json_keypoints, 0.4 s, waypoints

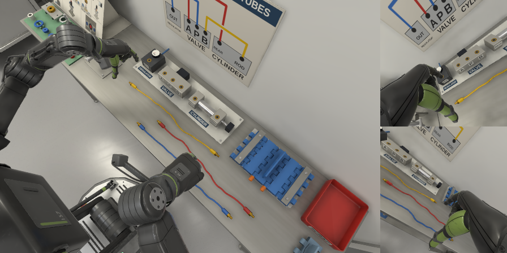R 419 -221 210, 0 -1 -100, 100 0 0, 63, tips 15 -7 124, 16 98 125, 6 43 75, -10 40 66, -21 39 60. L 557 204 169, 0 1 -100, -100 0 0, 63, tips 15 7 124, 16 -98 125, 6 -44 75, -10 -40 66, -21 -39 60. Base. Camera 363 -298 789, 28 25 -93, 69 -73 1
{"right": {"points": [419.4, -219.4, 330.4, 377.9, -220.6, 210.4, 460.8, -220.7, 210.3], "thumb": [15.1, -7.3, 123.9], "index": [15.6, 98.1, 125.4], "middle": [6.0, 43.2, 74.5], "ring": [-10.1, 40.2, 65.9], "little": [-21.1, 38.9, 59.9]}, "left": {"points": [557.6, 202.6, 289.4, 515.6, 203.7, 169.5, 598.9, 203.7, 169.2], "thumb": [15.0, 7.3, 123.9], "index": [15.6, -98.1, 125.4], "middle": [6.1, -44.0, 74.6], "ring": [-9.9, -40.0, 66.0], "little": [-21.2, -38.9, 59.9]}, "base": [0.0, 0.0, 0.000]}

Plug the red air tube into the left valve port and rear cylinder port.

{"right": {"points": [445.8, -298.9, 273.3, 415.1, -298.9, 153.4, 476.4, -298.9, 153.3], "thumb": [15.3, 6.1, 120.9], "index": [16.1, 77.2, 107.5], "middle": [5.8, 42.9, 75.4], "ring": [-10.4, 40.0, 66.5], "little": [-20.8, 39.0, 59.9]}, "left": {"points": [544.5, 137.9, 247.6, 513.6, 137.9, 127.7, 575.3, 137.9, 127.6], "thumb": [15.3, -6.1, 120.9], "index": [16.1, -77.2, 107.5], "middle": [6.1, -44.0, 74.5], "ring": [-10.0, -40.4, 66.6], "little": [-20.9, -39.0, 59.8]}, "base": [0.0, 0.4, 0.000]}
